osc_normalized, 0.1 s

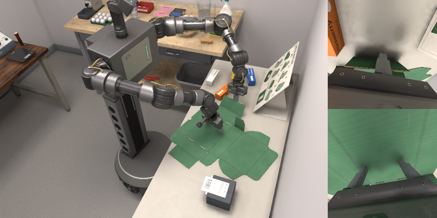R 571 79 17, 3 24 -97, -99 13 0, 90. L 587 293 40, 10 -31 -94, 99 -7 13, 0. Base. Camera 1085 -849 1292, -48 50 -72, 79 61 -11

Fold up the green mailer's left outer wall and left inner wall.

[0.000, 0.000, 0.000, 0.000, 0.000, 0.000, -0.64, -0.003, -0.035, -0.036, 0.086, 0.044, -0.018, 1.00, 0.000, 0.000, 0.000]
